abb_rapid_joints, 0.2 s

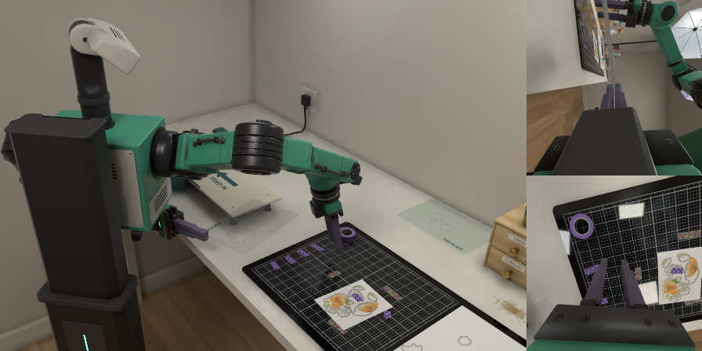R joints 55 142 -89 115 -82 49 37, 175 -525 58, 11 -20 -97, -89 -46 0, 25. L joints 43 29 -96 123 139 -18 -7, 109 -200 83, -41 -91 5, 4 4 100, 2. Torso joints 700. Camera -912 -535 841, 86 15 -49, 17 -98 0
T_ROB_R: MoveAbsJ [55.4,142.0,-89.2,115.3,-81.7,49.1,36.9], vmax, fine, tool0;
T_ROB_R: g_MoveTo 25.0;
T_ROB_L: MoveAbsJ [42.9,28.7,-95.8,123.2,139.0,-17.6,-7.4], vmax, fine, tool0;
T_ROB_L: g_MoveTo 2.5;
Set_torso [699.8];

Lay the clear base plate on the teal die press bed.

T_ROB_R: MoveAbsJ [56.6,142.7,-91.9,116.2,-88.3,40.8,36.4], vmax, fine, tool0;
T_ROB_R: g_MoveTo 16.0;
T_ROB_L: MoveAbsJ [40.4,29.3,-95.1,124.8,138.2,-10.2,-9.1], vmax, fine, tool0;
T_ROB_L: g_MoveTo 0.0;
